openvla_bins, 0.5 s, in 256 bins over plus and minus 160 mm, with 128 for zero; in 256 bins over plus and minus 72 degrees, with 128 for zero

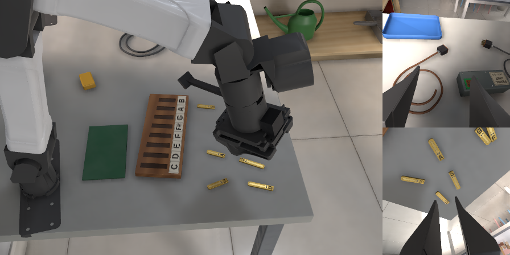R 81 30 658, 29 63 72, 57 -72 40, 26. L -216 -489 1046, 91 35 23, -16 79 -59, 75. Camera 603, -1 -64 -77

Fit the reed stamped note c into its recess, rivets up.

157 139 152 106 121 105 89 128 128 128 128 128 128 255
